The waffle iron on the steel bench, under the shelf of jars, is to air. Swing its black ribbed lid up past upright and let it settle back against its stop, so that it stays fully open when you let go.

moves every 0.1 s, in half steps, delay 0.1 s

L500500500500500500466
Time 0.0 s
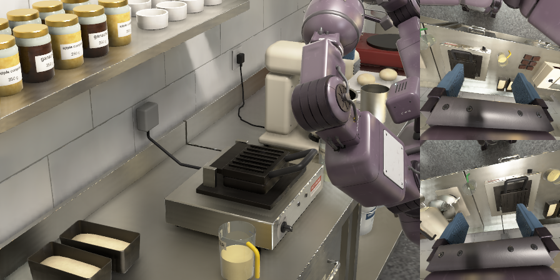C523 R592632726501600500454500411094e646627779 L575628645500600500454501411094e553626574

L501508508500494500500
L504520521502486501500e488504516
L506538538500474503500e478506528
L507552549503464505500e470508538
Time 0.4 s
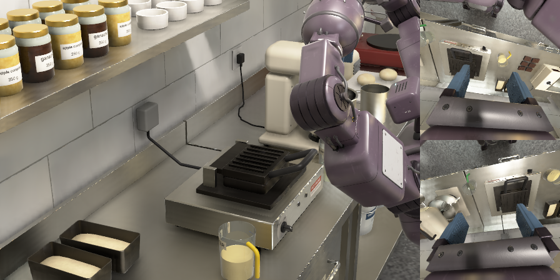C523 R592632726500600500454500411094e646628779 L575631648500600501460501408066e553626575

L510566559505456507500e467510545
L512576563508452509500e466512549
L509586566511448512500e473508550
L503590567514448511500e476508550
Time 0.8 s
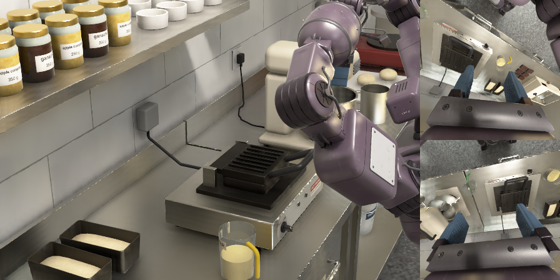C523 R592632726500600500454500411094e646628779 L577645660493600503490503401060e546628584

L504590562516448512500e484502546
L505592558518450512500e481506549
L502594555520450513500e483506553
L496596556522450515500
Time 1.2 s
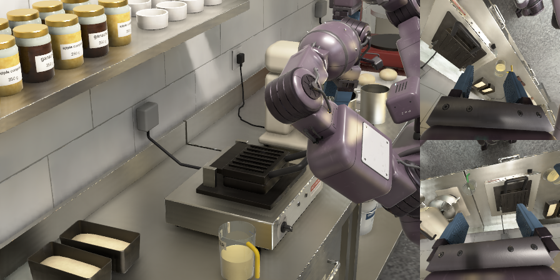C523 R592632726500600500454500411094e646627779 L578663673482598510525514404060e542628593

L493596553524452514500
L496596550529454515500
L493596548529456515500e506490563
L487596548530458516500e507492572
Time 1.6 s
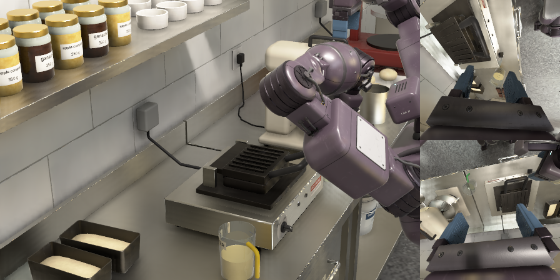C523 R592632726500600500453500411094e646628779 L576683684467593518553534422060e540629605

L481596546533460516500e505500578
L478596544533462516500e500510587
L472590539533468516500e497522587
L470580535532472515500e495526577
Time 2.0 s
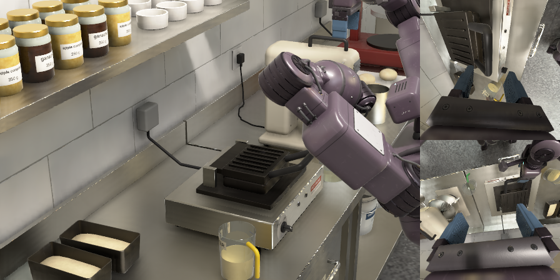C523 R592632726501600500453500411094e646627779 L572703693450583525566555448060e541629621

L464568530524480511500
L462556526514488508500
L467542520506496505500
L474532513
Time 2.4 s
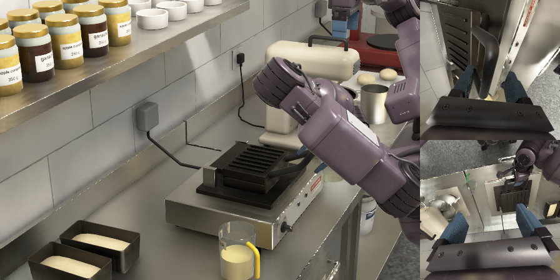C523 R591632727501600500453500411094e645628779 L565716699441575530566566465060e538635635

L484520508
L492510504
hold
L500500500
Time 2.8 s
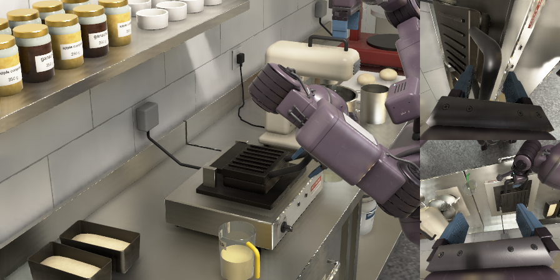C523 R592632726501600500453500411094e645628779 L562720700441574531566567465060e536639636

L500500500500500500460
L497500500500500500460
L495496503500500500460
L495494503
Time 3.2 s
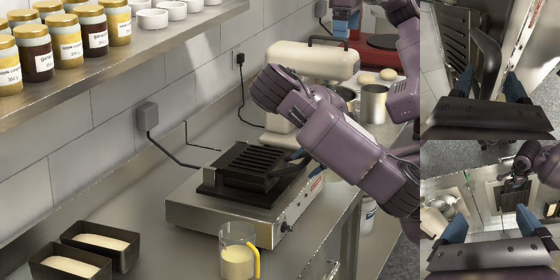C523 R592632726501600500454500411094e645628779 L562720700441574531566567465059e536639636

L497496500500500500462
hold
hold
L501502498500500500500
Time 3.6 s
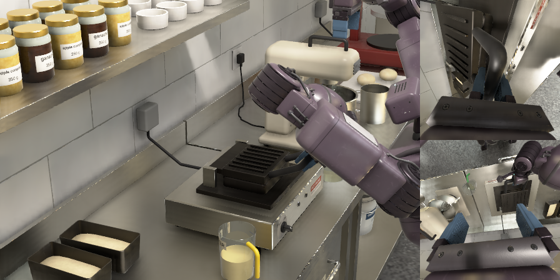C523 R592632726500600500454500411094e645628779 L561719701441574531566567466020e536639635

hold
L500494500
L497480500e510482487
L491456505
L484434508
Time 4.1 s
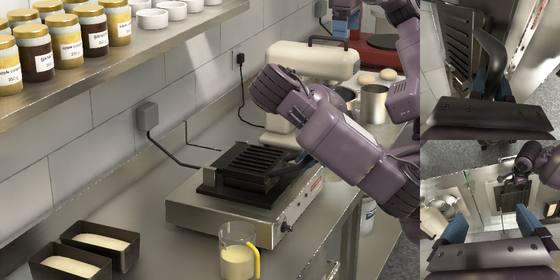C523 R592632727501600500454500411094e645628779 L561718701441575531567566466020e536638635

L474418513
L464408520
L453402527e509476446
L442404531502502504500e509480453
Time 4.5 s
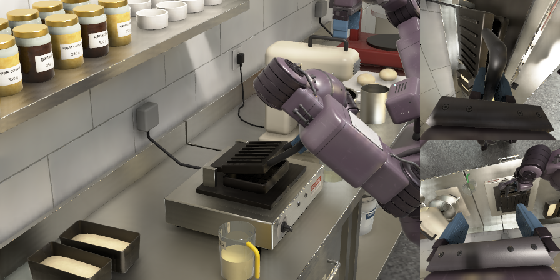C523 R592632726500600500453500411094e645628779 L557703703441575530567566466020e538633625

L433410536e507486465
L426416541503502505500e503494477
L418422545505502509500e502498488
L414428547506500512500e500500497
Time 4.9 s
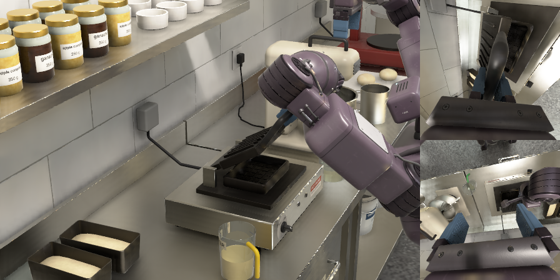C523 R592632726500600500453500411094e646627779 L546685708440574531566567466020e540629618

L409436550507500513500
L408444552509500515504
L405452552509500517500
L402458555509500517500e496510528
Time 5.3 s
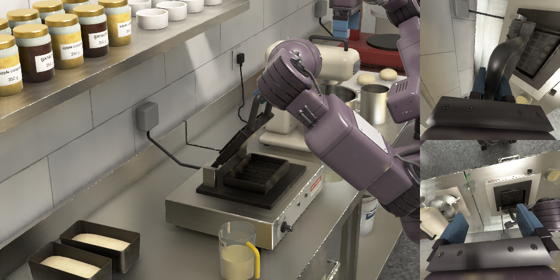C523 R592632726500600500453500411094e646627779 L530671717435568534560573469020e539630618

L400468556509500517500
L400478556509500517500
L404488554509498515500
L409496550507500513500
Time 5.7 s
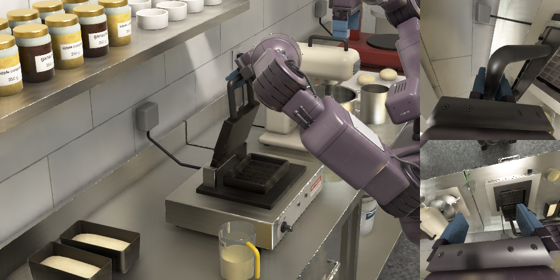C523 R592632726501600500454500411094e645628779 L510665727428559537552581473020e537634624

L417504547507500511500e493522541
L424510542505498509500e492526542
L437514534e493526535
L446516529502498504500e492526532
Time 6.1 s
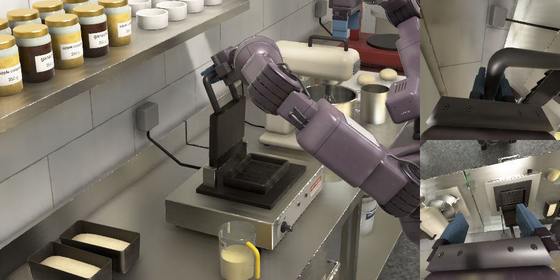C523 R592632726500600500454500411094e646627779 L493664736424552540546585476020e535639632

L457516525
L471514518
L481510511502500501500
L485510509
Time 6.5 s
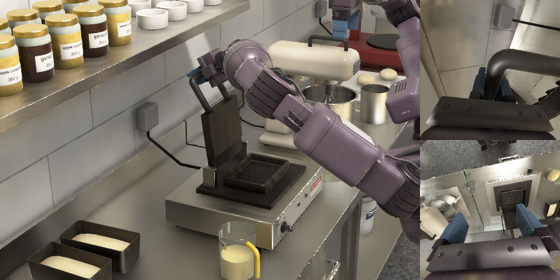C523 R592632726501600500453500411094e646628779 L484667741424551540545586476020e533643637

L489508507
hold
hold
L497504500500498500530
L500502500
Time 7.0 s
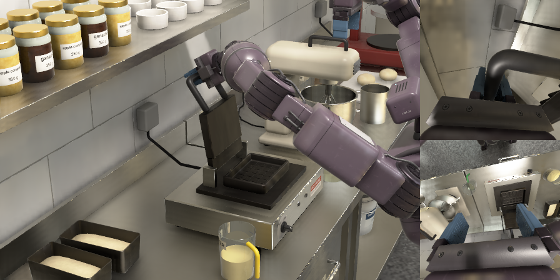C523 R592632726500600500454500411094e646628779 L482668742423550540544587476020e533645638

L511494493
L524486486
L545476475
L562472467
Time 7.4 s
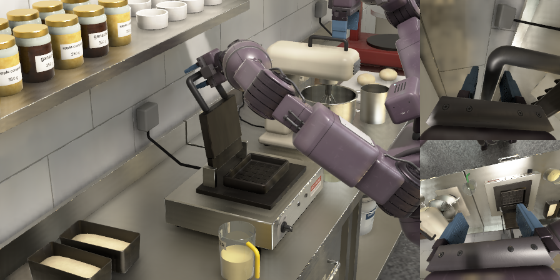C523 R591632726501600500453500411094e646628779 L485666740423550540544586477050e533643637

L574474462
L578482460e514462457
L576488458e518464458
L569488461500500500500
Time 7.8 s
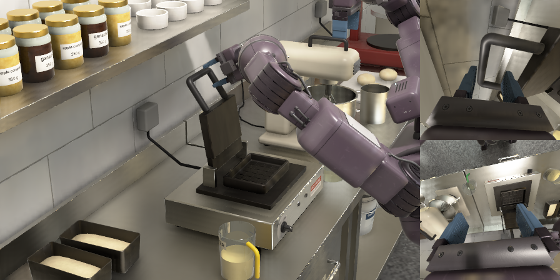C523 R591632726501600500453500411094e646627779 L499661733423550540544587477050e536637629

L556498468
L539500480
L523500487
hold
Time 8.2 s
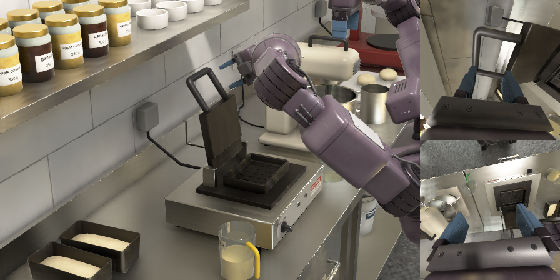C523 R591632726501600500453500411094e646628779 L510661727423550540544587477050e538632623

hold
hold
hold
hold
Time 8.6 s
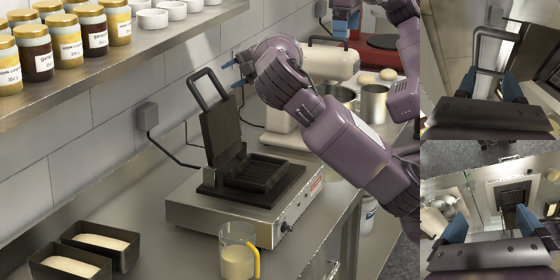C523 R592632726501600500454500411094e646628779 L511660726423550540544587477050e538632622

hold
hold
hold
hold
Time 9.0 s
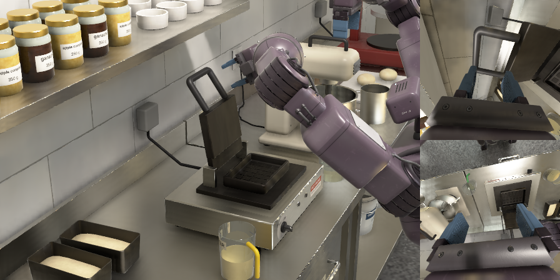C523 R592632726500600500454500411094e646627779 L511660726423550540544587477050e538632622

hold
hold
hold
hold
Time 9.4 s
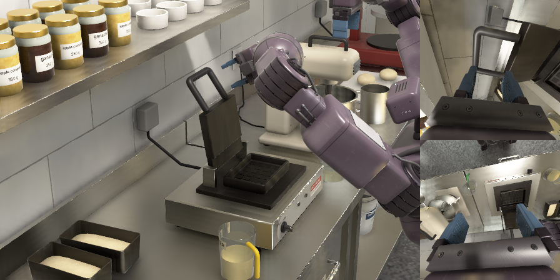C523 R592632726500600500454500411094e646627779 L511660726423550540544587477050e538632622

hold
hold
hold
hold
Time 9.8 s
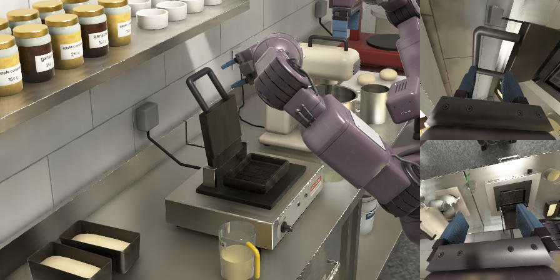C523 R592632726501600500454500411094e646628779 L511660726423550540544587477050e538632622

done
